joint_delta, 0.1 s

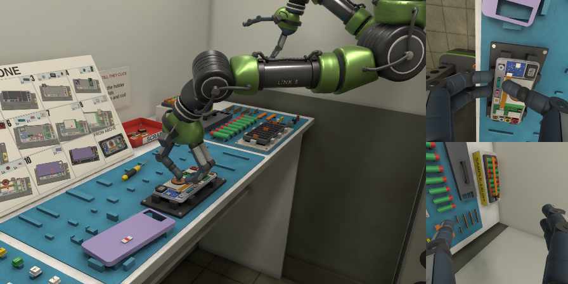R joints 0 -8 130 0 -112 0, 503 -220 302, 76 0 -64, 64 0 76, 126, tips 0 -75 146, 12 74 147, -12 74 147. L joints 36 -9 96 23 -59 138, 389 403 64, -8 -1 -100, 100 1 -8, 12, tips 0 15 129, 12 -14 130, -12 -14 130. Torso joints 810. Base. Camera 8 1018 425, 43 -83 -35, -87 -48 6

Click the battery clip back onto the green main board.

R500500500500501500500t500499500i500500500m500500500 L645570422631452287501t500500500i500500500m500500500 B500500500
